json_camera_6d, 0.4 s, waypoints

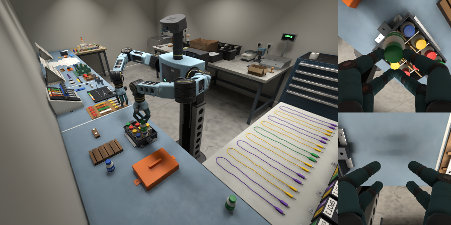R -360 -77 1206, 3 82 57, -62 -43 65, 41, tips 19 -29 131, 19 29 131, -19 28 131, -19 -28 131. L -161 40 963, 4 82 56, -99 -3 12, 23, tips 19 18 131, 19 -21 131, -19 -5 130, -19 6 130. Base. Camera 768, -3 -82 -57
{"right": {"position": [-0.360, -0.077, 1.206], "rotation": [-0.783, 0.377, -0.494, -0.621, -0.435, 0.652], "gripper": 0.041, "thumb": [0.019, -0.029, 0.131], "index": [0.019, 0.029, 0.131], "middle": [-0.019, 0.028, 0.131], "ring": [-0.019, -0.028, 0.131]}, "left": {"position": [-0.161, 0.040, 0.963], "rotation": [-0.117, 0.565, -0.817, -0.992, -0.035, 0.119], "gripper": 0.023, "thumb": [0.019, 0.018, 0.131], "index": [0.019, -0.021, 0.131], "middle": [-0.019, -0.005, 0.130], "ring": [-0.019, 0.006, 0.130]}, "base": [0.000, 0.000, 0.000]}

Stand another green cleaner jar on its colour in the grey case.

{"right": {"position": [-0.360, -0.078, 1.207], "rotation": [-0.783, 0.377, -0.494, -0.621, -0.433, 0.654], "gripper": 0.041, "thumb": [0.019, -0.029, 0.131], "index": [0.019, 0.028, 0.131], "middle": [-0.019, 0.028, 0.131], "ring": [-0.019, -0.028, 0.131]}, "left": {"position": [-0.252, -0.022, 1.082], "rotation": [-0.117, 0.573, -0.811, -0.993, -0.043, 0.113], "gripper": 0.008, "thumb": [0.019, 0.008, 0.127], "index": [0.019, -0.004, 0.125], "middle": [-0.019, 0.008, 0.123], "ring": [-0.019, -0.008, 0.123]}, "base": [0.000, 0.000, 0.000]}
